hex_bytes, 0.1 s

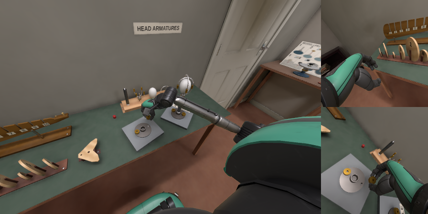R -41 452 389, -1 100 1, -73 -1 68, 18, tips 15 29 124, 23 63 125, 6 61 125, -10 43 56, -22 42 51. L -618 444 -143, -15 92 37, 92 27 -29, 35, tips 15 -22 124, 24 -72 125, 6 -72 126, -10 -40 66, -22 -39 60. Base. Head -27 38. Camera 546, 4 69 72, 100 -5 0

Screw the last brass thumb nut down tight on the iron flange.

81A7E687C800800800F74800800800800800800800800800800800800800800800800800800800800800A3E800800800800800800800800800800800800800800800800800800800800
